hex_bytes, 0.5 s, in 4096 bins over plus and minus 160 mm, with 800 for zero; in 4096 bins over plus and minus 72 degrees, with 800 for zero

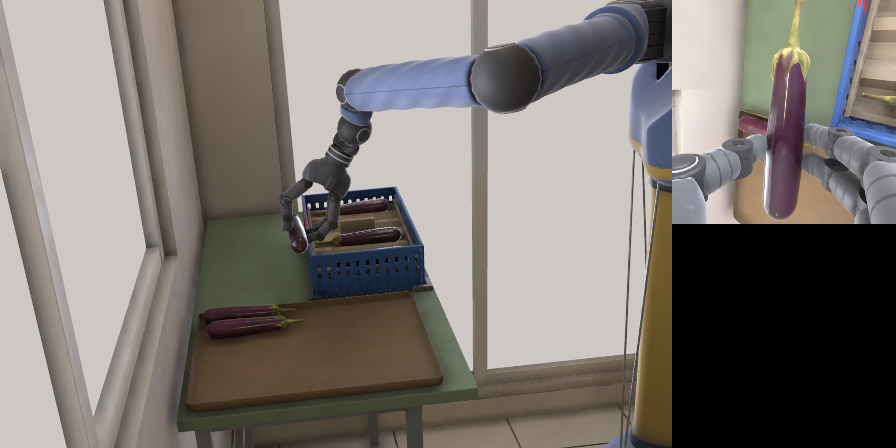R -134 721 1735, -53 84 -6, 83 54 14, 32, tips 0 -27 176, 15 27 177, -15 28 178. Base. Camera 1765, -3 38 92, 100 7 0

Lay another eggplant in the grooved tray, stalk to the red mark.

B40A1D6A979B71747DE37800800800800800800800800800800800800
